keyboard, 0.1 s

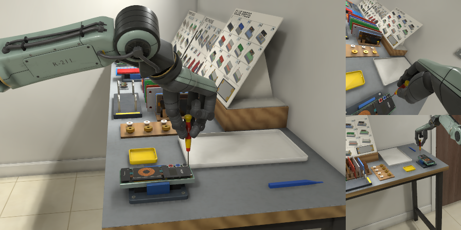R 31 290 691, 4 99 10, 74 -10 66, 1, tips 21 45 148, 31 66 151, 8 62 149, -14 51 70. Base. Camera 425, 0 35 94, 100 0 0

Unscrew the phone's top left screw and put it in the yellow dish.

> d1 s1 q8 x1
